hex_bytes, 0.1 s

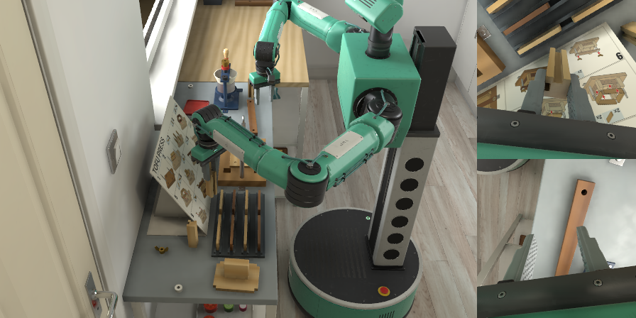R 89 1088 1729, 0 100 0, -92 0 -39, 48. L -98 1047 1234, 0 100 1, -67 0 -75, 25. Base. Camera 1219, -1 63 78, 100 1 0

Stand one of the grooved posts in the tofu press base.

6BE7817EE81280076C9097876C984E7FF7FE6C2D8B800800800
